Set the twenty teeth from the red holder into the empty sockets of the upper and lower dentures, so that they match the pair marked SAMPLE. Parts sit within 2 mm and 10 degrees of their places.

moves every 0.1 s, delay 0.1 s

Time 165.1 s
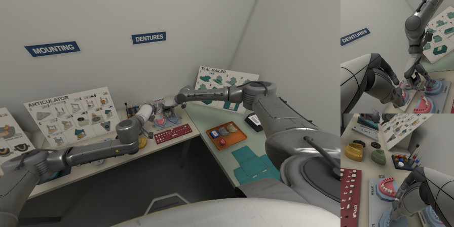C548 R494657384497599486401499511000t518540622i519562624m507547576r490544568e584575340 L477626360516586549473552419000t518461622i519437624m507453580r489457571e381604280 E488548

R482499502500482500500
R491504501500490500500
R497508499500496500500
R501506499
hold
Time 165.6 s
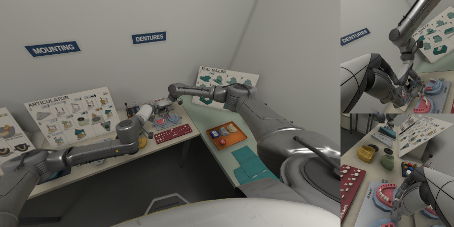C548 R489659385499599486400498493000t518540622i519562624m507547576r490544568e574579341 L477626359517585549472552419000t518461622i519437624m507453580r489457571e381604280 E488548

hold
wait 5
R501502499
R501505499
R500505498
R500503498
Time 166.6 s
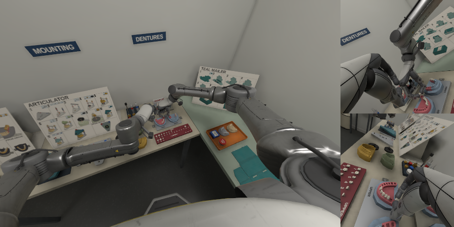C548 R489661385499599486400498494000t518540622i519562624m507547576r490544568e574580341 L477626360517586549472552419000t518461622i519437624m507453580r489457571e381604280 E488548

R501502499501500500500
R501501499
R500500499
hold
hold
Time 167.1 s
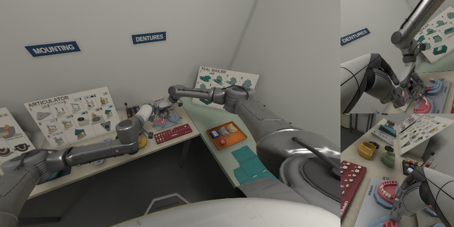C548 R489662386499599486400498494000t518540622i519562623m507547576r490544568e574581341 L477626360517585549472552419000t518461622i519437624m507453580r489457571e381604281 E488548

Rt500501500i500499500
Rt500500501i500500501
Rt500499500i500501500
hold
Rt500498500i500502500
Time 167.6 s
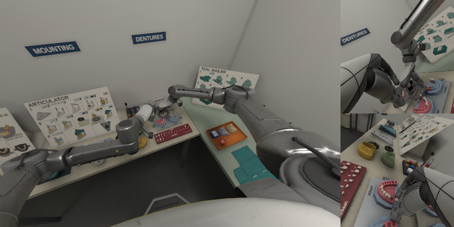C548 R489662386499599486400498494000t518539622i519562623m507547576r490544568e574581341 L477626360517585549472552419000t518461622i519437624m507453580r489457571e381604281 E488548

hold
Rt499497500i499503500
Ri499504500
hold
Ri500501500m500500501r500500501
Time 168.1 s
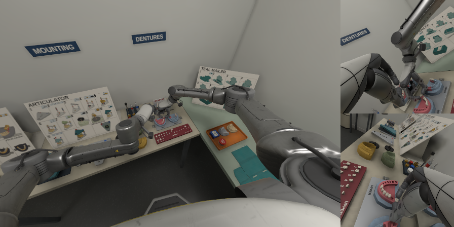C548 R489662385499599486400498494005t517536622i518567623m507547576r490544568e574581341 L477626360517586549472552419000t518461622i519437624m507453580r489457571e381604280 E488548

Rm500500502r500500502
Rr500500503
Rm500500502
Rm500500502
Rm500500502
R500496498
R501491498
R506487497500506500500t500499500
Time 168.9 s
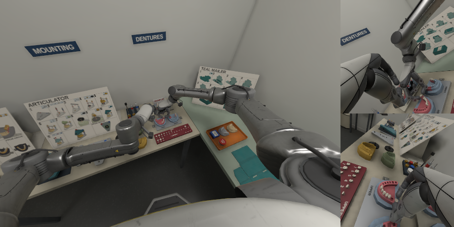C548 R489661385499599486400498494004t517536622i519566623m507547580r490544571e574580341 L477626360517586549472552419000t518461622i519437624m507453580r489457571e381604280 E488548

R515486494500516499500
R525489490500525499500
R534495486500531500500
R538499482500533501500
R539500479500534502500e555517466
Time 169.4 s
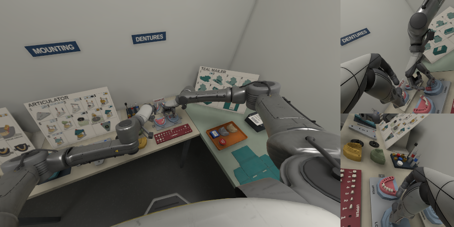C548 R503656380495599488407500538005t517535622i519566623m507547580r490544571e598572335 L477626360517585549472552419000t518461622i519437624m507453580r489457571e380604280 E488548

R541501478500535501500e552538455
R544503479500537501500e546549446
R545505481500539500500
R540512484501538500500
R530519487501533500500
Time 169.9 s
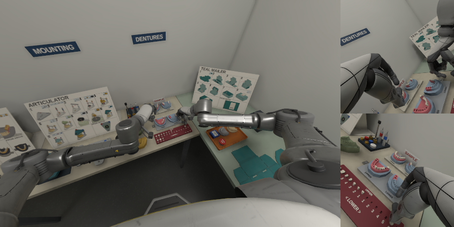C548 R523658371487599494450498587005t517535622i519566623m507547580r490544571e619593309 L477626360517586549472552419000t518461622i519437624m507453580r489457571e380604281 E488548

R517520492500521499500
R507517497500510499500
R502510500
hold
R500500498
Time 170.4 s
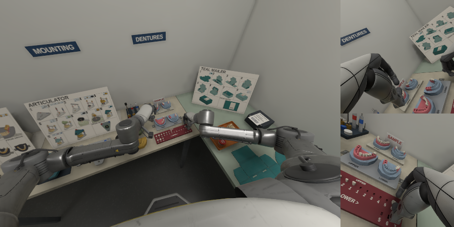C548 R528665369486599497469498595005t517535622i519566623m507547580r490544571e620602302 L477626360517586549472552419000t518461622i519437624m507453580r489457571e380604281 E488548

hold
hold
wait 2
R499499500
hold
hold
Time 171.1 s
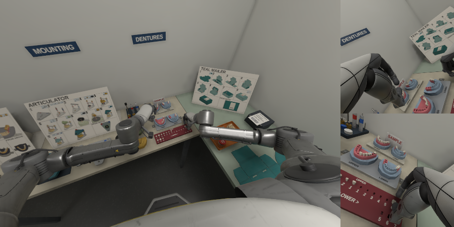C548 R528665369486599497469498595005t517535622i519566623m507547580r490544571e619602302 L477626360517586549472552419000t518461622i519437624m507453580r489457571e380604281 E488548

hold
R499503499
R499507499
R499508499
R500505499
R500503499
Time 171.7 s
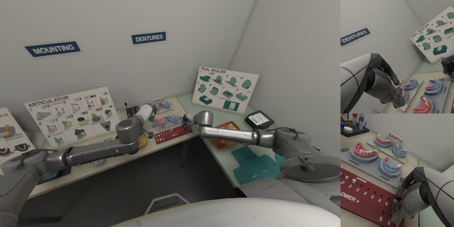C548 R528668369486599497469498595005t517535622i519566623m507547580r490544571e618604301 L477626360517586549472552419000t518461622i519437624m507453580r489457571e380604281 E488548

R500502499
hold
Ri500500501
Rt500501500i500499500
Rt500502500i500498500m500500497r500500498
Ri500498499r500500497
Rt500502500m500500496r500500497
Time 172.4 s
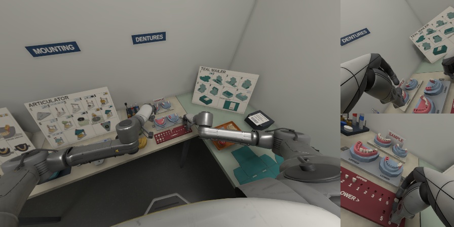C548 R528669369486599497469498595003t517536622i519565623m507547578r490544570e618604301 L477626360517586549472552419000t518461622i519437624m507453580r489457571e380604281 E488548

Rt500502500i500499500m500500497r500500497
Ri500499500r500501498
Rm500500498
R500499499t500501500i500499500
R500498499
R500497499t500501500i500499500r500500499
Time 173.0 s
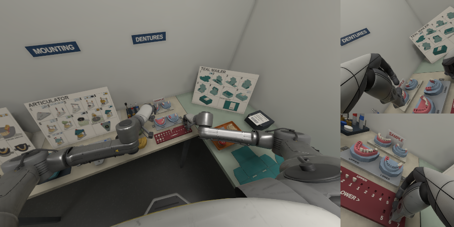C548 R528669369486599497469498595000t518539621i519563623m507547574r490545566e618604301 L477626360517586549472552419000t518461622i519437624m507453580r489457571e380604281 E488548

R500495499t500501500
R499495499i500499500
R499495499t500501500
hold
Rt500501500i500499500
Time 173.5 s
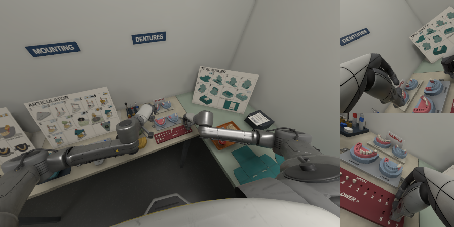C548 R528667369486599497469498595000t518539622i519563623m507547573r490545565e619603301 L477626360517586549472552419000t518461622i519437624m507453580r489457571e380604281 E488548

Ri500498500
Rt500502500
hold
R499498500i500498499
R499498501t500502499
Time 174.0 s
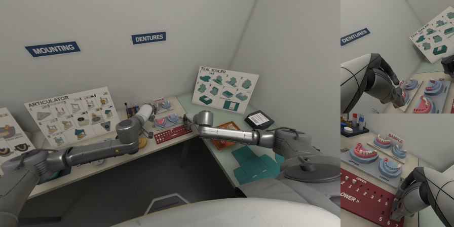C548 R528667369486599497469498595000t518540622i519562623m507547573r490545565e619603302 L477626360517586549472552419000t518461622i519437624m507453580r489457571e380604281 E488548

R498498503
R497499504
R498501503
R499502500
R500501499t500501500i500499500
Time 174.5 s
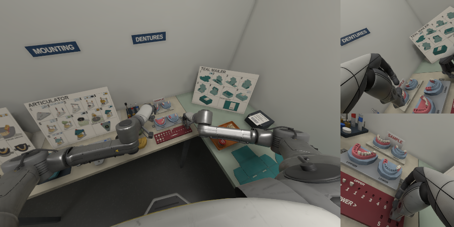C548 R527667371486599497469498595000t518540622i519562623m507547573r490545565e618603303 L477626360517586549472552419000t518461622i519437624m507453580r489457571e380604281 E488548

Rt500499500i500501500
hold
Rt500499500i500501500
Rt500499500i500502500
Rt500498500
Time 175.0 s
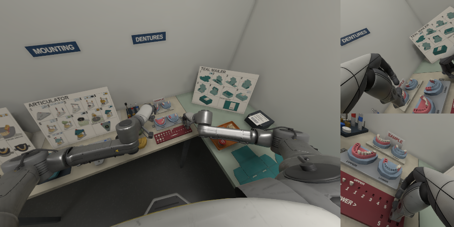C548 R527668371486599497469498595000t518539622i519563623m507547573r490545565e617604303 L477626360517586549472552419000t518461622i519437624m507453580r489457571e380604281 E488548

hold
Rt500498500i500501500m500500503r500499503
Rt500498500m500500505r500499504
Rm500500505r500499505
Ri500501500
Ri499501500m500500502
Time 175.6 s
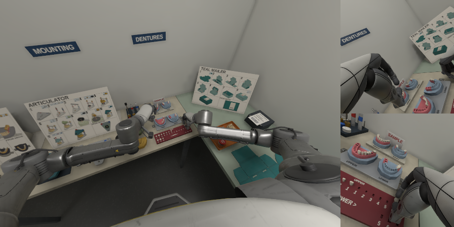C548 R527668371486599497469498595004t517536622i519565623m507547578r490543570e617604303 L477626360517586549472552419000t518461622i519437624m507453580r489457571e380604281 E488548

hold
R499500499
Rt500501500i500499500
Rt501504501i501496501
hold
Rt501504500i501495500
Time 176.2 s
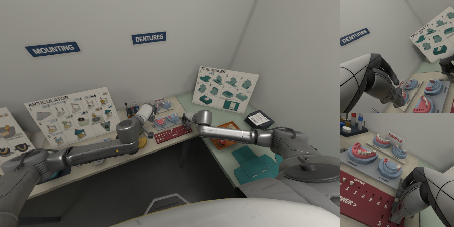C548 R527668371486599497469498595001t518538622i519564624m507547580r490543571e617604303 L477626360517586549472552419000t518461622i519437624m507453580r489457571e380604281 E488548

Rt500501500
Rt500503499i500497498m500500499
Rm500500498r500501498
Rt500504499i500497499m500500497r500500497
Rm500500497
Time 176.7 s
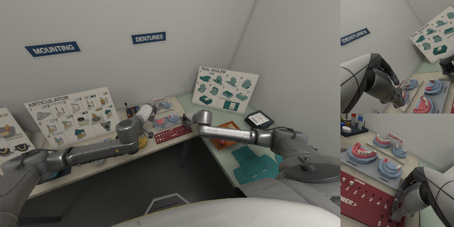C548 R527668371486599497469498595000t518539623i519562624m507547578r490544570e617604303 L477626360517586549472552419000t518461622i519437624m507453580r489457571e380604281 E488548

Rr500500498
hold
hold
R500498499
R500496499
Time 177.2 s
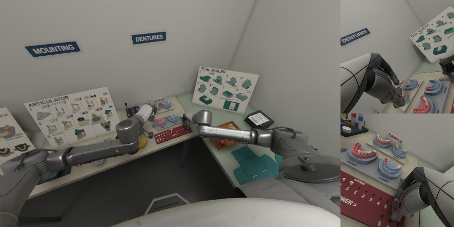C548 R527668371486599497469498595000t518540623i519562624m507547576r490544567e617604303 L477626360517586549472552419000t518461622i519437624m507453580r489457571e380604281 E488548

R499494499
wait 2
R500499499
hold
R500498499
R500493499
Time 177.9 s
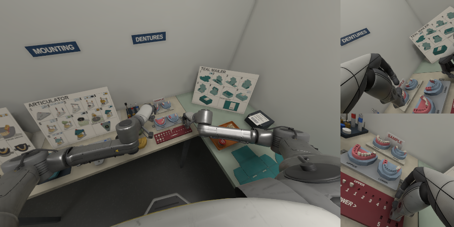C548 R527666371486599497469498595000t518540623i519562624m507547576r490544567e618603303 L477626360517586549472552419000t518461622i519437624m507453580r489457571e380604281 E488548

R499488499500499500500e501491507
R494481500500494500500e502483513
R489478502500488500500
R482481506500481500500
R475488507500476500500
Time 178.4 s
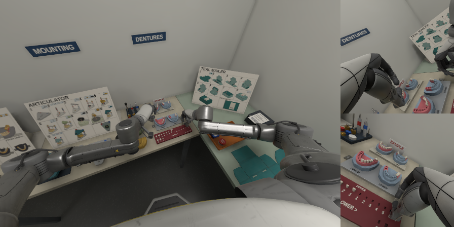C548 R524659372487599496457498590000t518540623i519562624m507547576r490544567e618594310 L477626360516585549472552419000t518461622i519437624m507453580r489457571e380604281 E488548

R470492509500472500500
R467496510500471500500
R465498510500471500500
R464498510500471500500
R465498510500471500500
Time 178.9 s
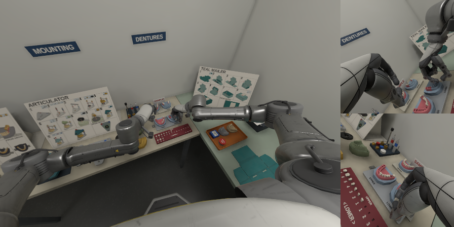C548 R508657377491599490419499558000t518540623i519562624m507547576r490544567e605580328 L477626360516586549472552419000t518461622i519437624m507453580r489457571e380604281 E488548

R466498510500471500500
R468497510500472500500
R470496508500473500500
R477497504500477500500
R484499502500482500500
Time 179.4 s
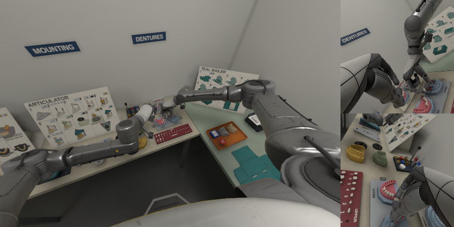C548 R492657382497599487401499511000t518540623i519562624m507547576r490544567e583574341 L477626360516586549473552419000t518461622i519437624m507453580r489457571e381604280 E488548

R492503500500490500500
R497506499500496500500
R500505499
hold
hold
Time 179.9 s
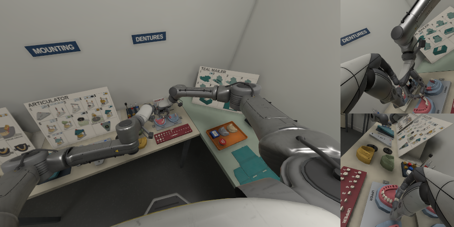C548 R489659383499599486400498498000t518540623i519562624m507547576r490544567e577577341 L477626360517585549472552419000t518461622i519437624m507453580r489457571e381604280 E488548

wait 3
R501499498t499503499m500500499
Rt499503499
Rt499503499
Rt499503499
Rt499503499
Rt499503499
R500501499t499503499
R500504499t499503499
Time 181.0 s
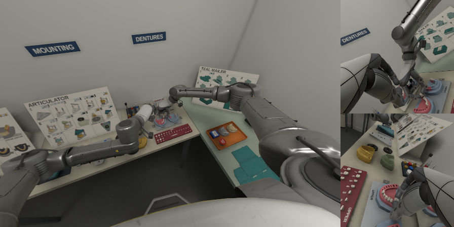C548 R489659383499599487400498498000t518540623i519562624m507547575r490544567e578577341 L477626360517586549472552419000t518461622i519437624m507453580r489457571e381604280 E488548

R500505499t499503499
R500504499t499503499
R500502498t499503499
R500501498t499503499
R500501499t499503499
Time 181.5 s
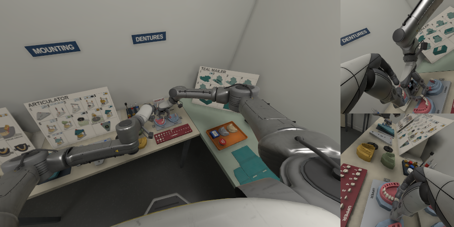C548 R489661383499599486400498498000t518540623i519562624m507547575r490544567e577579341 L477626360517586549472552419000t518461622i519437624m507453580r489457571e381604280 E488548

R500501499t499503499
Rt499503499
Rt499503499
Rt499503499
Rt499503499
Rt499502499i500498499
Rt500501500i500499500
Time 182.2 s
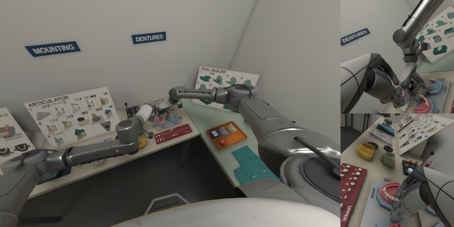C548 R489662383499599487400498498000t518540623i519562624m507547575r490544567e577579341 L477626360517585549472552419000t518461622i519437624m507453580r489457571e381604281 E488548

Rt500499500i500501500
hold
Rt500499500i500501500
Rt500499500i500502500
Rt499497500i499504500
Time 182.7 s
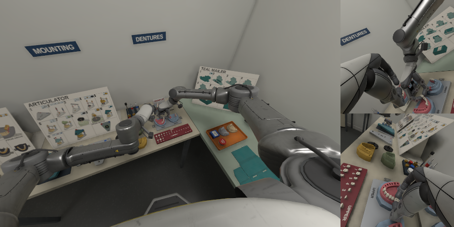C548 R489662383499599487400498498001t518538623i519563624m507547575r490544567e577579341 L477626360517585549472552419000t518461622i519437624m507453580r489457571e381604280 E488548

Rt499496500i499505501
Rt500498500i500502500m500500502r500500502
Rr500500503
Rm499500504r500500503 L501500499500499500500
R500494499i500499500r500500502 L506504499497496499500
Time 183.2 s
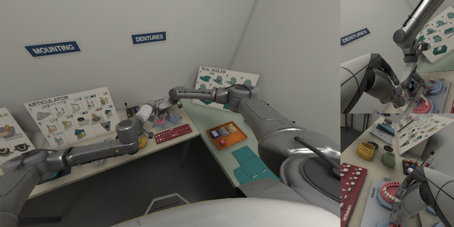C548 R489662383499599486400498498006t517535623i519567624m507547577r490544569e577579341 L477626360516585549473552419000t518461622i519437624m507453580r489457571e381604280 E488548

R501487499500500501500 L512509499493491498500
R506477500501503505500m500500501 L521517500488484496500
R512470502503506511500r500500501e531491494 L528525500484478495500e554526519
R519461505506510518500 L533532500482475494500e563527517
R524457506508513523500m500501501 L534535500481474495500e567526513
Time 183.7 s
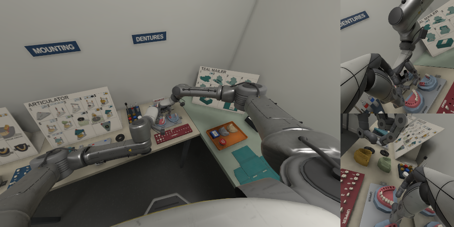C548 R492652384487599490401488504005t517535623i519566624m507546579r490544571e590574338 L487635359512593535498535407000t518461622i519437624m507453580r489457571e402615287 E488548

R526462506509515526500 L533537500481475495500e568523508
R524473506509515526500 L531538499482476495500e564518504
R519485505507512521500 L523535499486481496500
R513493504505509515500 L514530500491486497500
R505497502503505508500 L505525500496493499500
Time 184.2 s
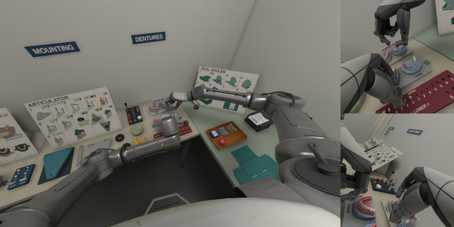C548 R501637388450586512417448521006t517535623i519566624m507547580r490544571e610583323 L500655359512599510538505408000t518461622i519437624m507453580r489457571e429624288 E488548

L501522499
L499518498500500500500
R499499498 L500513499
L500506499
hold
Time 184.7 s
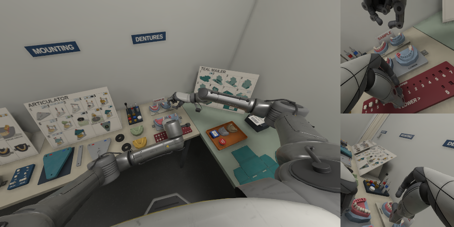C548 R503636389446583515420445522006t517535623i519566624m507547580r490544571e612584321 L502665359512599508542502409000t518461622i519437624m507453580r489457571e432626285 E488548

hold
hold
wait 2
R498499499 L499499499
hold
R498498498
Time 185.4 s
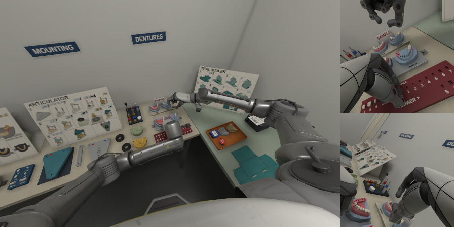C548 R502636389446583515420444522006t517535623i519566624m507547580r490544571e611585321 L502665359512599508542502409000t518461622i519437624m507453580r489457571e431626285 E488548

hold
L499499498
hold
L499501499e499498503
L498504499e498498502
L498506499
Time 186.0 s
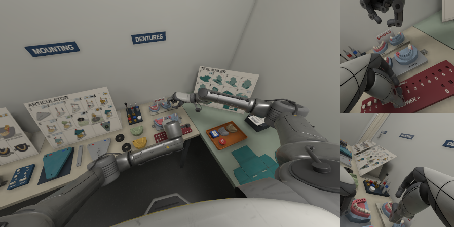C548 R502636389446583515420444522006t517535623i519566624m507547580r490544571e611584321 L502666359512599508542502409000t518461622i519437624m507453580r489457571e430626286 E488548

L499505498
L499503498
L499502499
L499502499
hold
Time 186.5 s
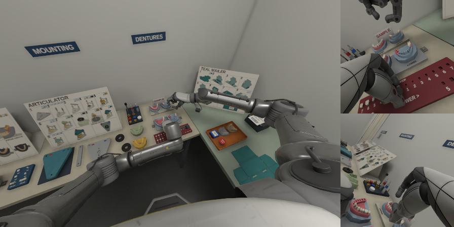C548 R502636389446583515420444522006t517535623i519566624m507547580r490544571e611584321 L501668359512599508542502409000t518461622i519437624m507453580r489457571e430627285 E488548

hold
Lt500498500i500502500
Lt501495500i500505500
hold
Lt501495500i500502500
Lt500498499i500502499m500500499r500500499
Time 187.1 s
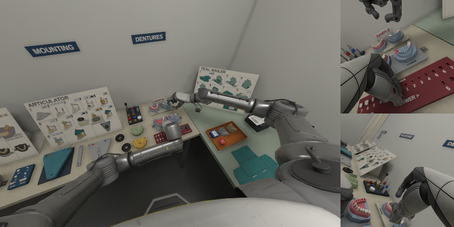C548 R502636389446583515420444522006t517535623i519566624m507547580r490544571e611584321 L501668359512599508542502409000t518457623i519440624m507453580r489457571e430627285 E488548

Lm500500497r500500497
hold
Lm500500497r500500497
hold
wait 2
L499498499
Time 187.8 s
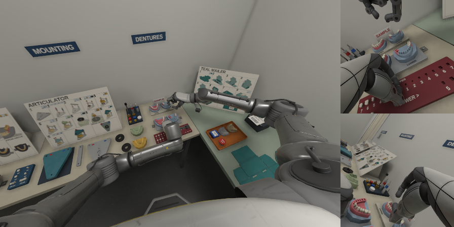C548 R502636389446583515420444522006t517535623i519566624m507547580r490544571e611584321 L501668359512599508542502409000t518458622i519440624m507453576r489456567e430627285 E488548

L500497499
L500497499
L500496499
L499496499
L499496499
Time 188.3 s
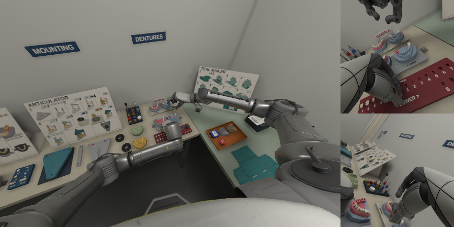C548 R502636389446583515420444522006t517535623i519566624m507547580r490544571e611584321 L502667359512599508542502409000t518458622i519440624m507453576r489456567e431627285 E488548

hold
hold
hold
L499494499
L496487501500501500500
L482481511500504500500
